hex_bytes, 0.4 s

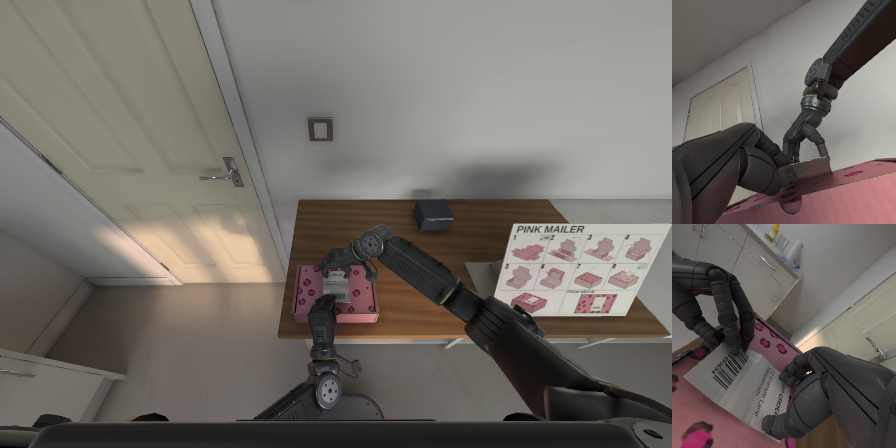R 0 619 333, -2 100 1, -100 -2 10, 45, tips 12 10 104, 18 68 105, 4 68 105, -11 69 102, -23 71 91. L -10 610 253, 20 37 91, 29 86 -42, 0, tips 14 -35 103, 17 -42 106, 3 -44 106, -10 -41 101, -23 -40 92. Base. Head 0 49. Camera 1570, 0 75 66, 100 0 0

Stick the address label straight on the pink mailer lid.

8008008008008008007118008008008008008008008008008008008008008008008077EF7F4800800800FFF7BE89883380D7798367FE7CC80D7FF7E28028017E6800800800800800800
